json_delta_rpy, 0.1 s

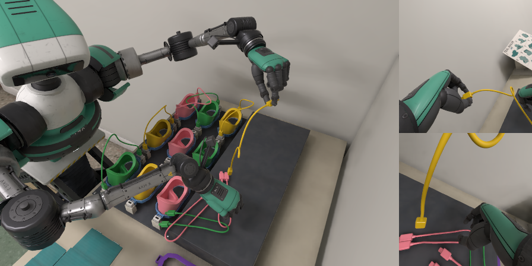R 645 61 51, -1 28 -96, 100 -1 -1, 17, tips 15 25 124, 15 69 125, 7 43 74, -10 40 66, -22 39 59. L 669 212 337, 41 -28 -87, -71 50 -50, 3, tips 16 -34 124, 16 -60 125, 7 -45 63, -10 -43 56, -22 -42 51. Base. Camera 790 -369 740, -36 64 -67, 87 49 0

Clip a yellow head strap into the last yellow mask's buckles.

{"right": {"position": {"x": 0.1, "y": 0.4, "z": -0.6}}, "left": {"position": {"x": -0.5, "y": -0.1, "z": -0.5}, "rotation": {"roll": 0.0, "pitch": 0.0, "yaw": -0.5}, "grip": 0.01}}
